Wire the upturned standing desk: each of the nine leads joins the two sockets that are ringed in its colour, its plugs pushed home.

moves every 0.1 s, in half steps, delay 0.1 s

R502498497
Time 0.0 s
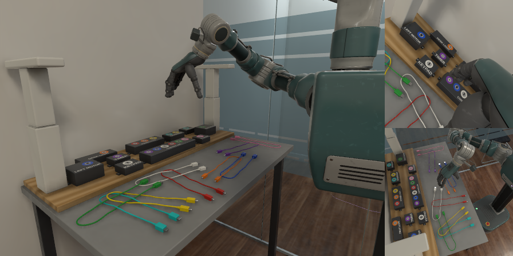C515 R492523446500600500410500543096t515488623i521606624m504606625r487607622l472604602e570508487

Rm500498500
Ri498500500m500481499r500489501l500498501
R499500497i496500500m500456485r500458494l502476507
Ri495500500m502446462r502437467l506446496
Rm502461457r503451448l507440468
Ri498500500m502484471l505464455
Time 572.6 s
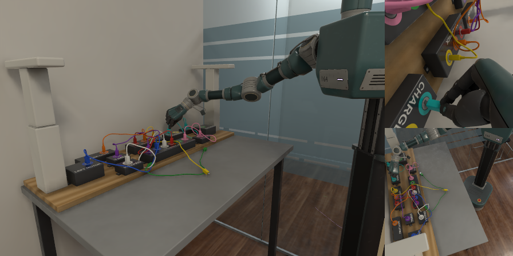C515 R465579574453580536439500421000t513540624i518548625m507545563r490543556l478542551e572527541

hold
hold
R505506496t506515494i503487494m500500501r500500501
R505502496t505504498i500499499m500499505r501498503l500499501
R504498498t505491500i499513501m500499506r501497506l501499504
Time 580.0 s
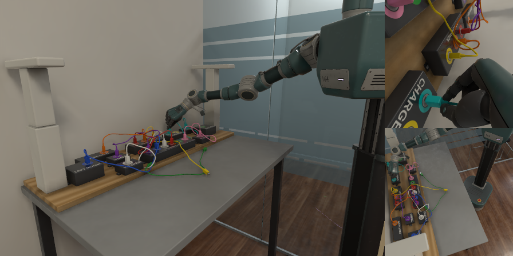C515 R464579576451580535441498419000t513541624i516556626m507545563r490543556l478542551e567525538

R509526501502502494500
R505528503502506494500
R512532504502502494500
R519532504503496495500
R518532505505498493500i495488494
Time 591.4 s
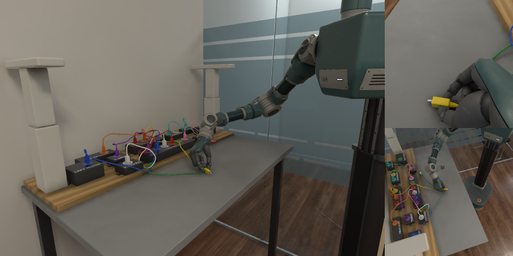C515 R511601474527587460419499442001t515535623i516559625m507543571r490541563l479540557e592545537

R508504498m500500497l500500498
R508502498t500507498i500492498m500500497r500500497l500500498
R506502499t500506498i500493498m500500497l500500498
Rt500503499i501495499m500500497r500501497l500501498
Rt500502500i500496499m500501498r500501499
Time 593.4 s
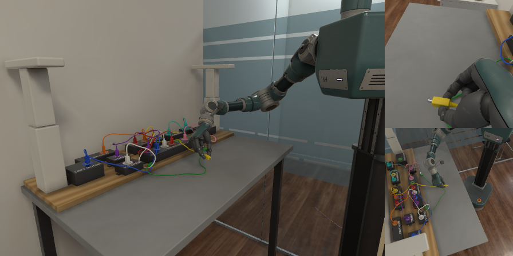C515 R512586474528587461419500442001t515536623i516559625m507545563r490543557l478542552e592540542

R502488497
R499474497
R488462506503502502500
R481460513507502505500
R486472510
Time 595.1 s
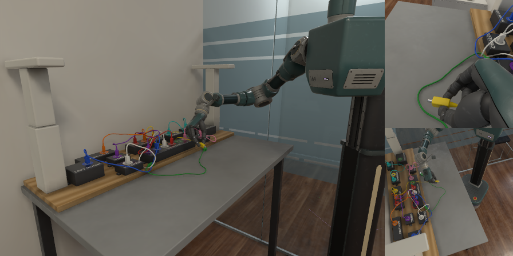C515 R507579494526589462418500443001t515536623i516559625m507545563r490543557l478542552e588537558

B501478500
R503498492502500501500 B500490500
hold
R503498495
hold
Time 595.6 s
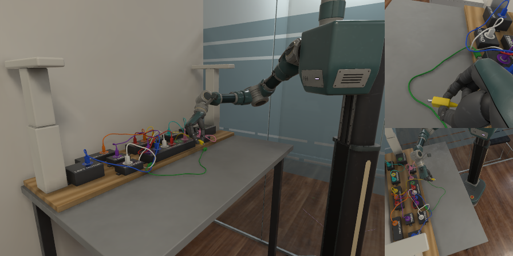C515 R506578501526589463418500443001t515536623i516559625m507545563r490543557l478542552e587537568

hold
hold
hold
hold
hold
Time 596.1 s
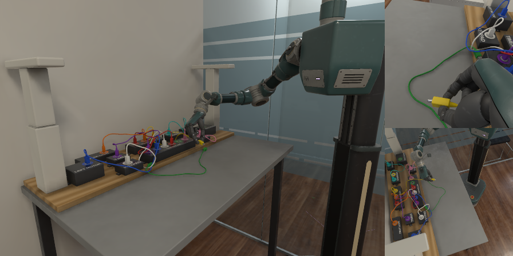C515 R506579501526589463418500443001t515536623i516559625m507545563r490543557l478542552e587537568

R472472519510502507500
R441446542519504515500
R427434556523506519500
R432440560526506518500
R435442562526506518500
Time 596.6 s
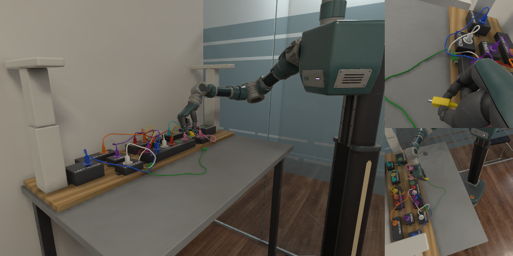C515 R494569511516595474416499445001t515536623i516559625m507545563r490543557l478542552e582533569

R441448561526506518500
R447456563528506519500
R451462563528508519500
R455468564528508519500
R462474566526506518500
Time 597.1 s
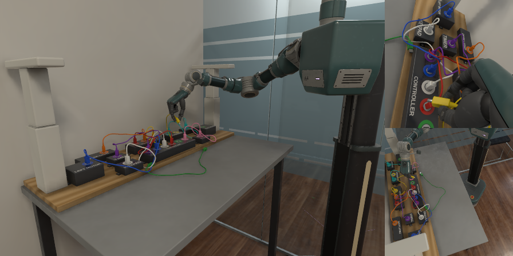C515 R478558529499600498413498450001t515536623i516559625m507545563r490543557l478542552e575526570

R466480566527506517500
R472486568529506518500
R478494567529506518500
R484500569529506518500
R490506571530506516500
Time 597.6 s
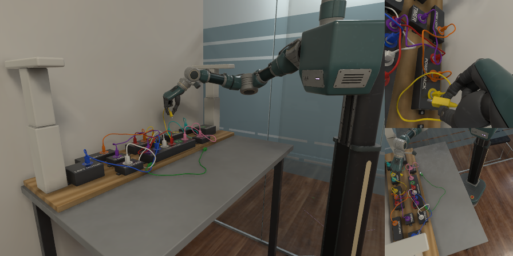C515 R470554548484596523411496455001t515536623i516559625m507545563r490543557l478542552e575522572

R494512571529506515500
R499518572529506515500
R503524573530506516500
R509530575530506516500
R515534574529506515500
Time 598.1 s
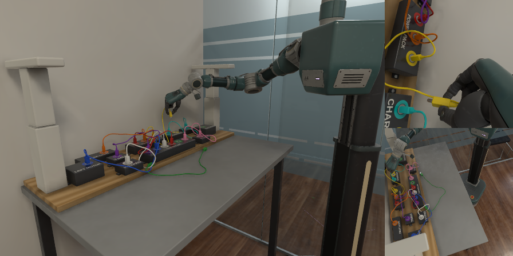C515 R468558568474584548409495459001t515536623i516559625m507545563r490543557l478542552e581521575

R519540571527506514500
R520544565525506513500
R517556549520504509500
R514562529513502506500
R509556511
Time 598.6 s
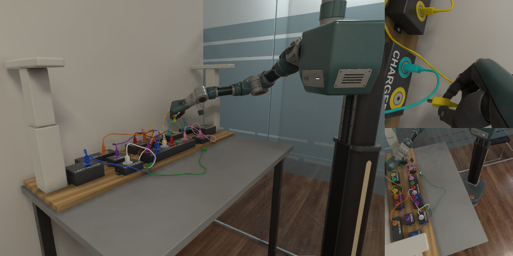C515 R471571586468569565408494462001t515536623i516559625m507545563r490543557l478542552e589524577

R505540503503502502500
R502520497
hold
hold
hold
hold
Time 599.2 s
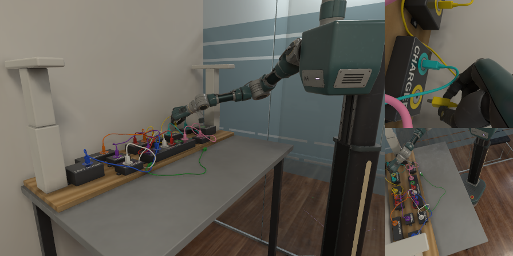C515 R472578587468568566408493462001t515536623i516559625m507545563r490543557l478542552e590529574

hold
R502498497
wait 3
R508508489504500505500
R513516482508500510500
R513520485
R506514495
R500510500
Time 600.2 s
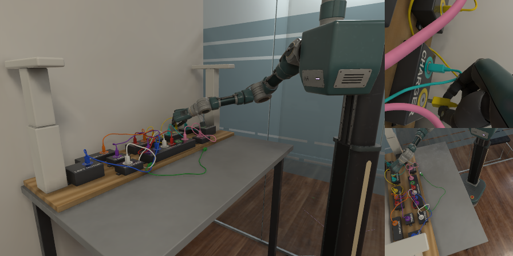C515 R473580584465564568408490462001t515536623i516559625m507545563r490543557l478542552e592533572

R496506502
R496504502
R496504502
R496504502
hold
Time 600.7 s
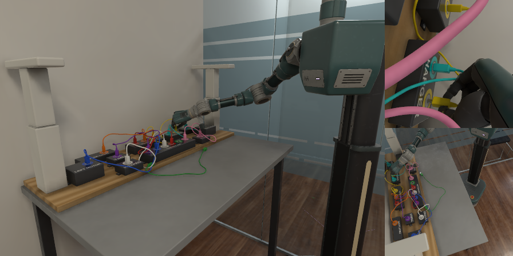C515 R472583585465564568408490462001t515536623i516559625m507545563r490543557l478542552e591535571

R501504498
R505504496
R507504497
R507504497
R506504499
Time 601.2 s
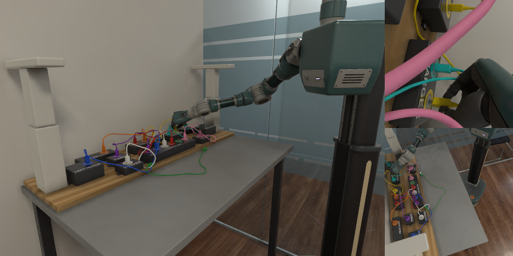C515 R472583585465564568408490462001t514536623i516559625m507545563r490543557l478542552e591535571

hold
hold
R506508499501504498500t503519493i504480492m500500501
R508514498501512498500t505531486i506469484
R507518497501520498500t505532484i506467482
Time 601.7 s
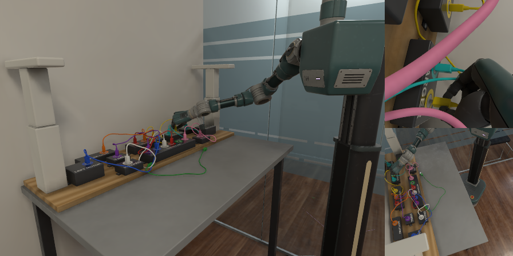C515 R472583585465564569408490463000t514536623i517559625m507545563r490543557l478542552e591536570

R507520497501528498500t505532484i505466481m500500499
R505520496501536498500
R505520496499542497500
R505518496499542497500t506532483i507465481l500500499
R505516496499540497500
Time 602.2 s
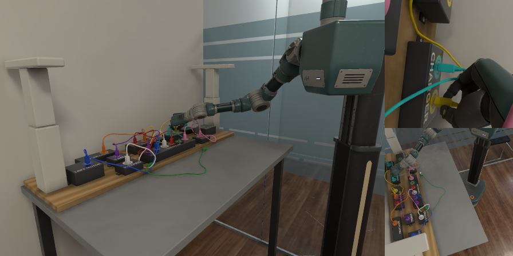C515 R472585585483563575401489487000t513538623i516559625m507545563r490543557l478542552e586544561

R507516497499526497500
hold
hold
R508510498t508531484
R505506496t506522491i505473488m500500502r500499502l501500501e492496502
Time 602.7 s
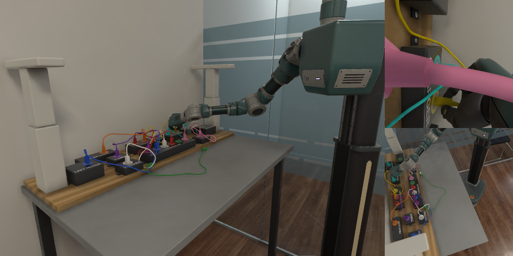C515 R472585585496564577401489505000t512539623i516560625m507545563r490543556l478542551e581548555

R502502497t504502499i501493497m500499504r500497504l501498505
R502496497t503488501i499507500m499499509r500498508l501499506
R503484492499502497500t503486501i499510500m499499506l501498507
R502466487t502486501i499510500m500500503r500500504
R502434477t500494501m500500502r500500502
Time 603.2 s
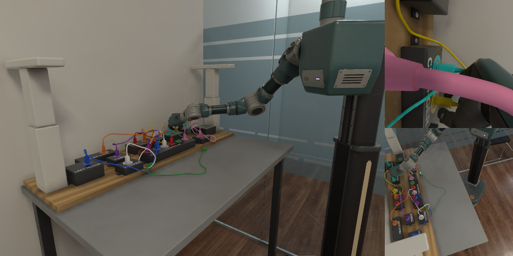C515 R472585585498564577401491506009t515529624i515565625m506543570r490540564l479540557e580547555

R500412468499502502500t500499500i500506500m500500502l500500501
R499406460496506502500m500500502r500500501
R499420453493510500500t500501500i500499500m500500502
R494446445486516500500i500497500
R493472444480520501500i500496500
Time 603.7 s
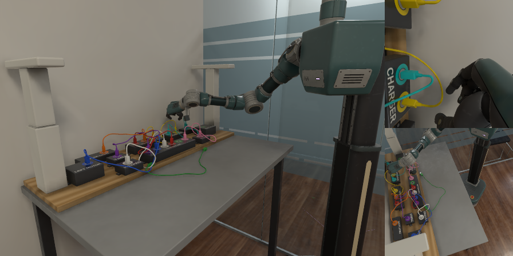C515 R472566576501566575401490509019t515524624i515573625m506543573r490540566l479539560e577544556

R496490461486516500500
hold
R504498498
hold
hold
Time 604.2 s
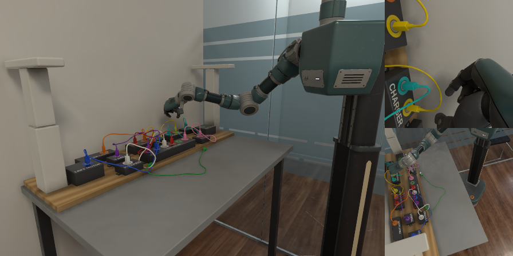C515 R471563568508573568402492520017t515524624i515569625m506543574r490540566l479539560e570545550

hold
B500505500
B498517500
B497533500
B495546501
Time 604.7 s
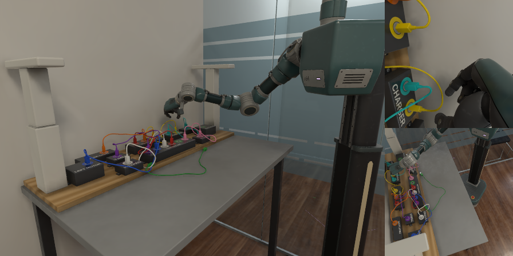C515 R472563566508573568402492520017t515524624i515569625m506543574r490540566l479539560e571545548

B495551501
B495546501
B497533500
B499514500
hold
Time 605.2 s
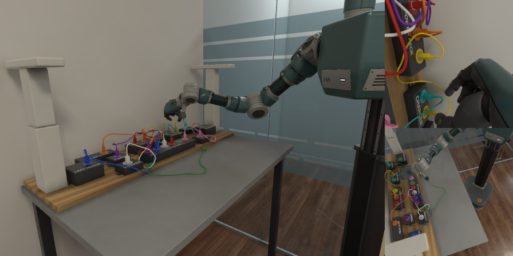C515 R475562541508572569402492519017t515524624i515569625m506543574r490540566l479539560e574545525

R500502507499500502500
hold
hold
hold
hold
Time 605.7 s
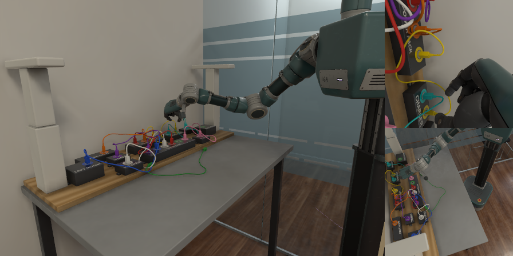C515 R474563543507573568402491520017t515524624i515569625m506543574r490540566l479539560e574545525

hold
hold
hold
R504498498
R502498487494506501500
R498498464485516504500
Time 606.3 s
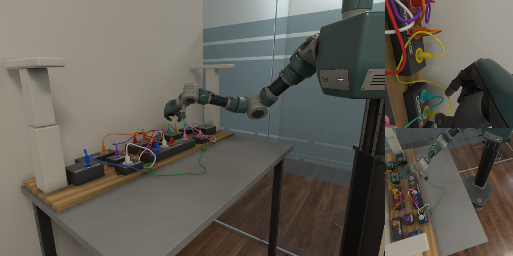C515 R474563543507573568402491520017t515524624i515569625m506543574r490540566l479539560e574545525

R493496444477526506500
R491494435474530506500
R492496434474530509500
R494496435474528509500
R494496435475528512500
